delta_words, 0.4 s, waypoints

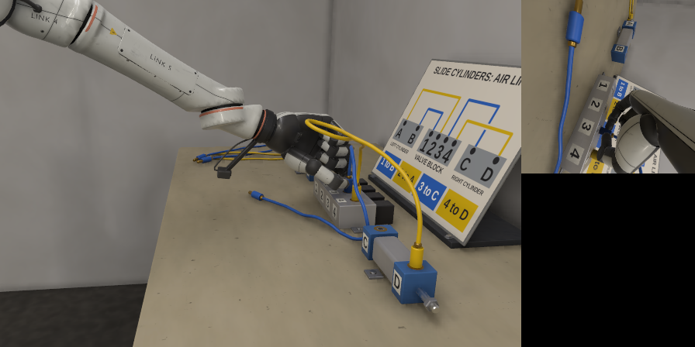R 180 267 839, 77 46 -44, 47 6 88, 0, tips 27 53 154, 28 83 158, 9 64 89, -14 62 79, -32 60 72. Base. Camera 332, 0 28 96, 100 0 0

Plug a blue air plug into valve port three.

R left 2 up 3 near 1 tipnear 1 open 5t497494500i497505499m500499502r500500501l500499501 B500500500
